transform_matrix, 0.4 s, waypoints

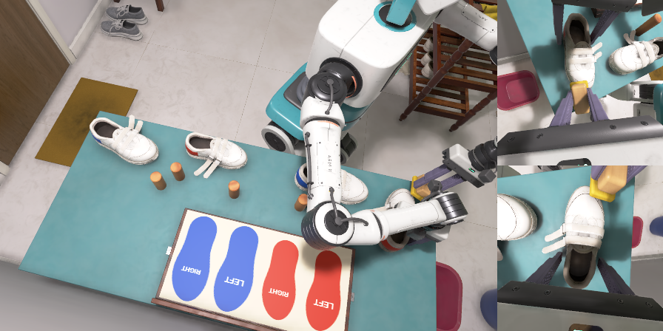R 421 -270 32, 0 0 -100, 98 19 0, 89. L 412 -107 69, -23 -34 -91, -94 -18 30, 33. Base. Camera 183 -722 961, -23 34 -91, 78 63 3
right matrix: -0.190 0.982 0.000 0.421 0.982 0.190 -0.002 -0.270 -0.002 0.000 -1.000 0.032; gripper: 0.089
left matrix: 0.265 -0.936 -0.232 0.412 -0.924 -0.177 -0.340 -0.107 0.277 0.305 -0.911 0.069; gripper: 0.033
base: 0.000 0.000 0.000

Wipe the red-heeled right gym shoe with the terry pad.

right matrix: -0.178 0.984 0.000 0.420 0.984 0.178 -0.001 -0.271 -0.001 0.000 -1.000 0.032; gripper: 0.091
left matrix: 0.265 -0.936 -0.234 0.412 -0.924 -0.177 -0.339 -0.107 0.276 0.306 -0.911 0.090; gripper: 0.000
